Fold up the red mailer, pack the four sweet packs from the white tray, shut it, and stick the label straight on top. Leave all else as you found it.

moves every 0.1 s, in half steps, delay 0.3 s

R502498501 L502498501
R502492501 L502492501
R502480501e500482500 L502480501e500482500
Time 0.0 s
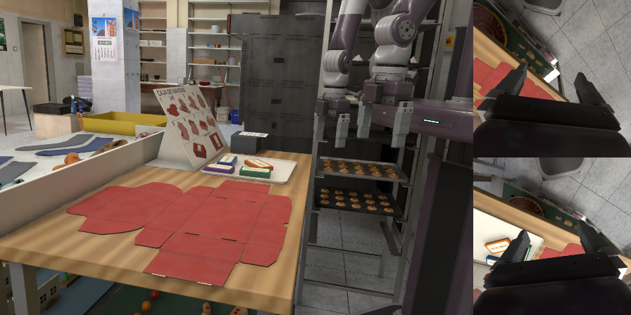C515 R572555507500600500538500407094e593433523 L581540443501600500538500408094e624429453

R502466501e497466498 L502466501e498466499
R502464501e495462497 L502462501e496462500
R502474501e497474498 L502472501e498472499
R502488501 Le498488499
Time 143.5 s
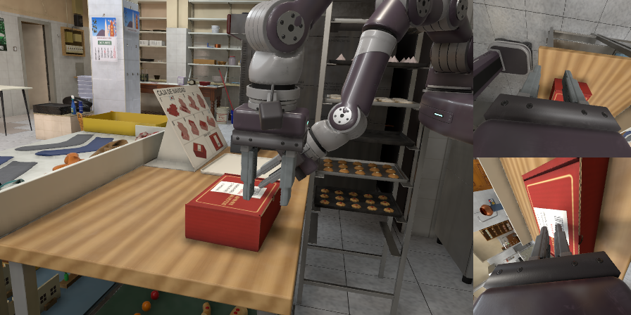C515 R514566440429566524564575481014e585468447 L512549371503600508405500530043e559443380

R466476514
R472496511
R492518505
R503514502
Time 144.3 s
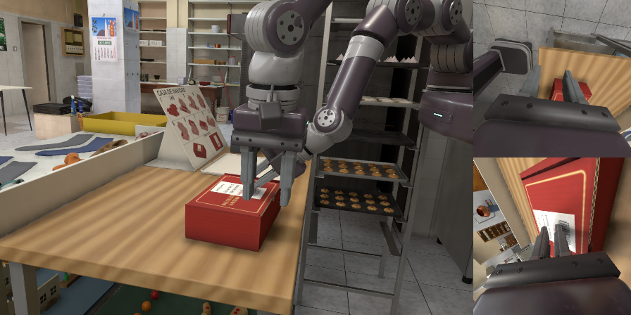C515 R509568442429567523564574480014e582471449 L512549371503600509405500530043e559443380

R492516505
R502514501
R502500501
R481484508
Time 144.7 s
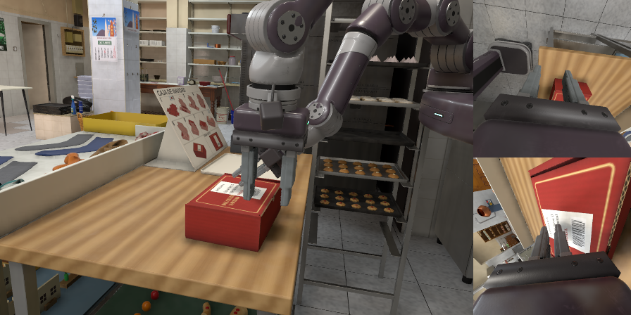C515 R503566444430567523564574480014e580471451 L512549371503600508405500530043e559443380

R464476513
R475496511
R494518506
hold
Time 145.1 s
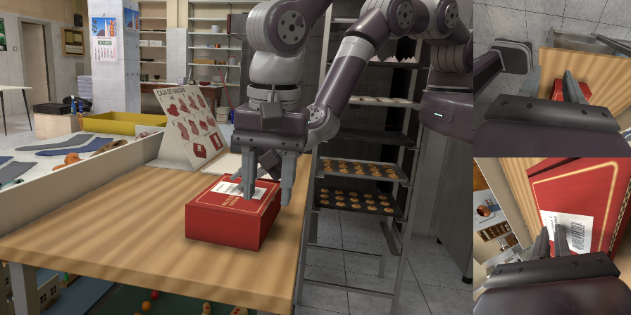C515 R501566444429567523564574480014e579473452 L513549371503600509405500530043e559443380

R502500501
R483486509
R466476514
R473494510
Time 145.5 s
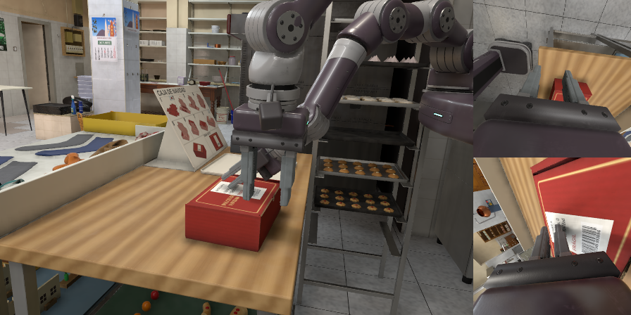C515 R498567445429567523564574480014e578475453 L512549371503600508405500530043e559443380

R492518505
R502514501
R504500500
R501486503
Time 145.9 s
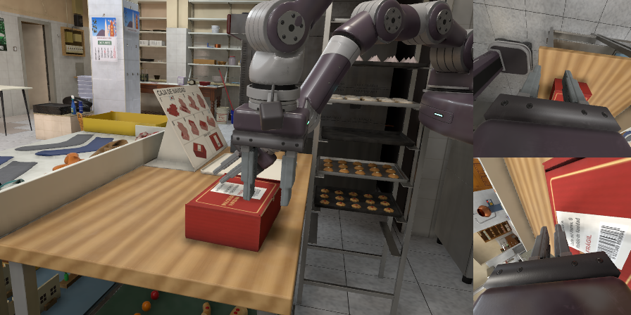C515 R492566447430567523564574480014e576476455 L512549371503600508405500530043e559443380

R497476505
R497480505
R501492503
hold
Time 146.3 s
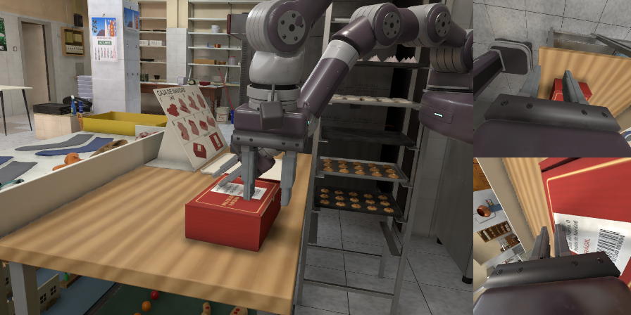C515 R492567447429567523564574480014e575477455 L513549371503600509405500530043e559443380

hold
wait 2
R503498502
R505498503
hold
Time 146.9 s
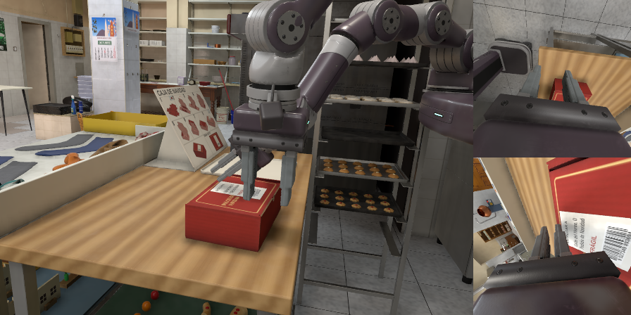C515 R491564448429567523564574480014e575475455 L512549371503600509405500530043e559443380

hold
R521470496501500503536
R542440488501500505500
R556432484503500507500
R564436482503500507500
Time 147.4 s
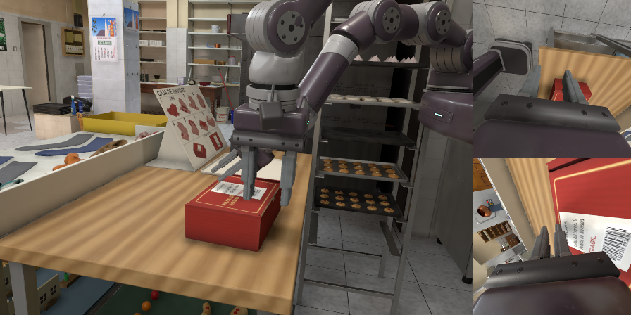C515 R491564448429567523564574480014e575475455 L513549371503600509405500530043e559443380

R572440480502502508500
R578444479502502508500
R579446477502502508500
R573448479503502507500
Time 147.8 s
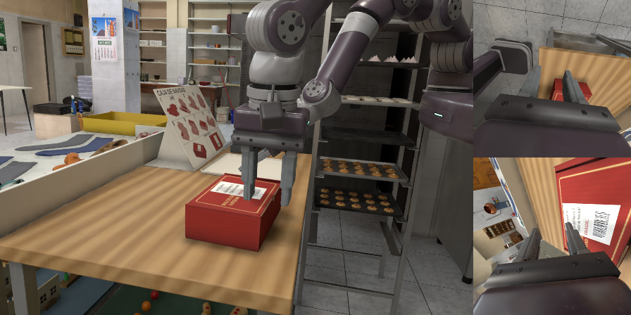C515 R502551444426563523560578482050e583461452 L513549371503600509405500530043e559443380

R547468488502500504500
R517488499
hold
hold
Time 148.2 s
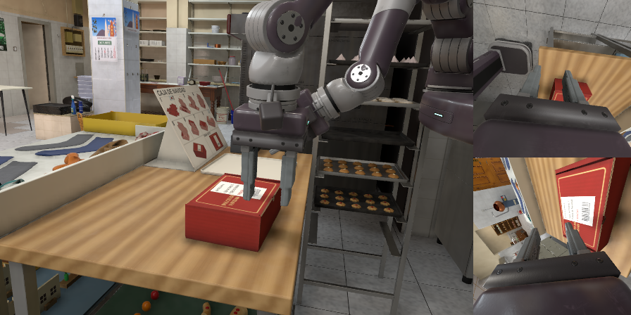C515 R519539439422558525555581483050e594448448 L513549371503600509405500530043e559443380

hold
hold
hold
R504498500
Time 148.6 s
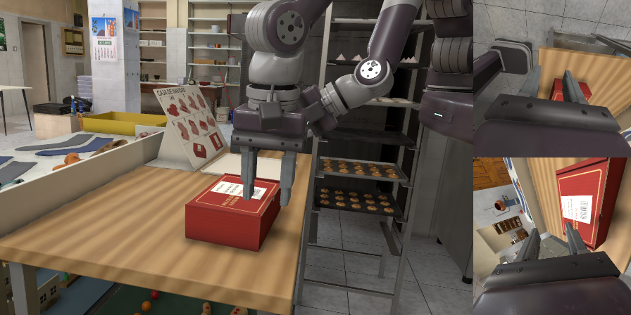C515 R520538439422558525555582483050e595447448 L512549371503600508405500530043e559443380

hold
hold
hold
hold
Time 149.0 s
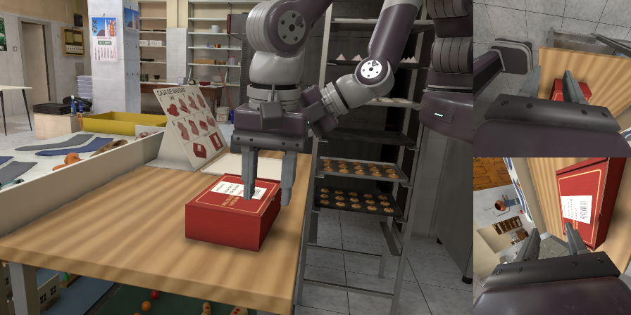C515 R521538438422558525555582483050e595447448 L513549371503600509405500530043e559443380

hold
hold
hold
hold
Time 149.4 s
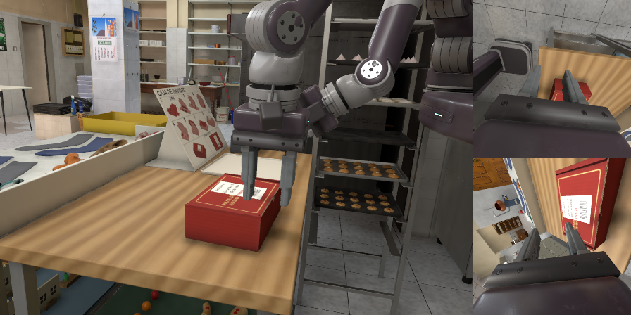C515 R521538438422558525555582483050e595447448 L513549371503600509405500530043e559443380

hold
hold
hold
hold
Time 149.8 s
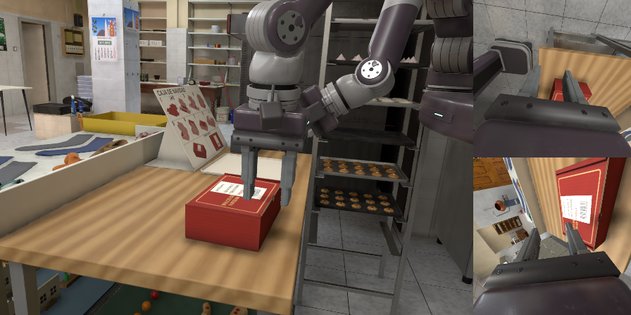C515 R521538438422558525555582483050e595447448 L513549371503600509405500530043e559443380

done
